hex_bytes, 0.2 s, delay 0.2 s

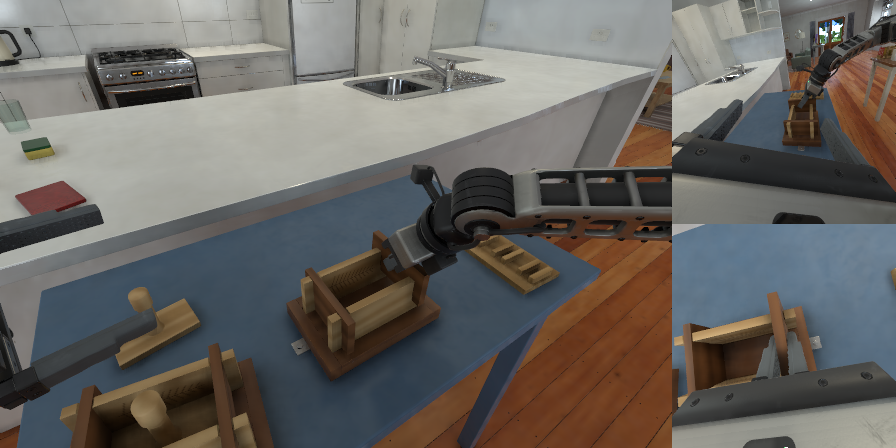R 99 357 406, -29 83 48, 86 0 52, 11. L -193 190 208, 72 7 69, 62 38 -69, 110. Base. Camera 445, 0 57 82, 100 0 0

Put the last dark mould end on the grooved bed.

7BE7FF85A800800800FF2800800800800800800000800800800
